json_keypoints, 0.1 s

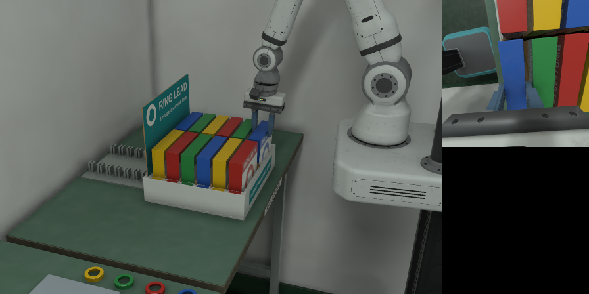R 383 -51 143, 4 -1 -100, 99 -11 4, 35. Base. Camera 191 1380 772, 19 -88 -43, -98 -22 1
{"arm": {"points": [378.1, -50.1, 262.6, 355.1, -47.7, 141.6, 410.1, -53.9, 143.7]}, "base": [0.0, 0.0, 0.000]}

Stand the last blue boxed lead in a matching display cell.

{"arm": {"points": [378.3, -50.1, 261.5, 347.8, -46.8, 140.2, 417.7, -54.7, 142.9]}}
